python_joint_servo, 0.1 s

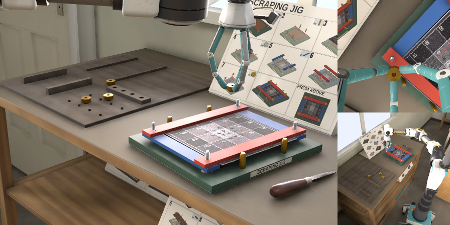R joints 82 60 -78 84 86 -93 -147, 614 -462 101, -1 3 -100, -99 16 1, 21, tips 0 -16 199, 15 9 199, -14 9 199. Torso joints 371. Base. Camera -529 -984 508, 80 49 -36, 52 -85 0
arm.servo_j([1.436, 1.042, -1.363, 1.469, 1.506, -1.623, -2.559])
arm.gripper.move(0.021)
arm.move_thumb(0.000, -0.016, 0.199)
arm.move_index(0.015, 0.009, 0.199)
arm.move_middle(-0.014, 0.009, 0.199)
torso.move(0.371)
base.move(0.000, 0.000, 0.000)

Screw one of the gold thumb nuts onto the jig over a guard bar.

arm.servo_j([1.423, 1.013, -1.379, 1.405, 1.470, -1.604, -2.750])
arm.gripper.move(0.006)
arm.move_thumb(0.000, 0.001, 0.193)
arm.move_index(-0.005, -0.004, 0.190)
arm.move_middle(0.007, -0.007, 0.189)
